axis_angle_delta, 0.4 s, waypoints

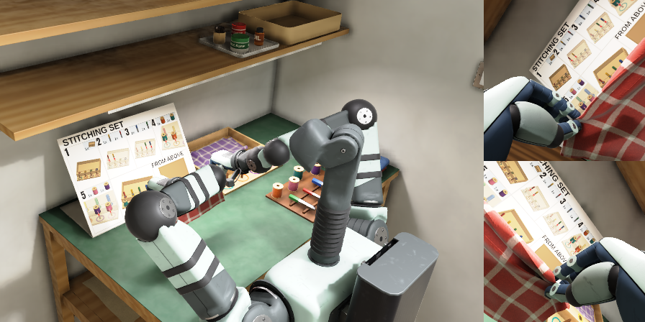R 505 -103 200, 38 -1 -93, 93 -2 38, 0, tips 12 29 106, 21 41 105, 3 41 106, -8 37 47. L 508 91 199, 37 0 -93, -93 1 -37, 0, tips 13 -34 103, 20 -44 105, 4 -42 104, -8 -36 47. Base. Camera -348 736 976, 57 -64 -51, -71 -70 7

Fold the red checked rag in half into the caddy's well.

right position: 0.0 0.0 0.0; rotation: -0.88 -0.40 0.26 0.1; thumb: 0.2 2.0 -0.7; index: -0.3 -0.8 -0.4; middle: 0.1 -0.9 -0.5; ring: 0.0 -0.1 0.0
left position: 0.0 0.0 0.0; rotation: -0.71 -0.58 0.39 0.1; thumb: 0.1 -0.9 -0.4; index: -0.1 0.5 -0.3; middle: 0.0 0.4 -0.2; ring: 0.0 0.0 0.0
base: 2.6 -10.7 -1.2
